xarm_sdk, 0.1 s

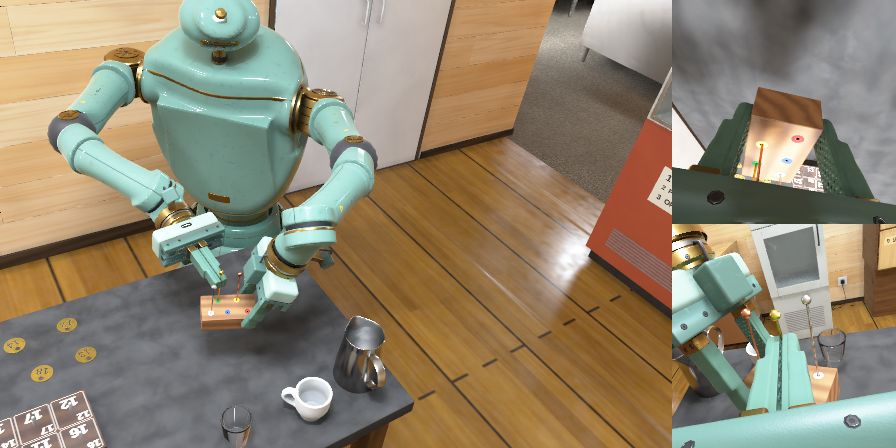R 724 207 190, 62 77 -19, 78 -63 -1, 1. L 716 258 134, 5 -42 -91, 89 43 -15, 49. Camera 1414 468 893, -79 -9 -61, -21 97 12
right.set_servo_cartesian([724.4, 207.3, 190.4, -177.8, -79.2, 49.0])
right.set_gripper_position(5)
left.set_servo_cartesian([715.9, 258.0, 134.2, -170.6, 22.9, 119.3])
left.set_gripper_position(382)

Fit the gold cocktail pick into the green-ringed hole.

right.set_servo_cartesian([724.3, 207.6, 190.5, -178.2, -79.1, 49.4])
right.set_gripper_position(98)
left.set_servo_cartesian([715.8, 258.3, 135.2, -170.6, 23.1, 119.3])
left.set_gripper_position(307)
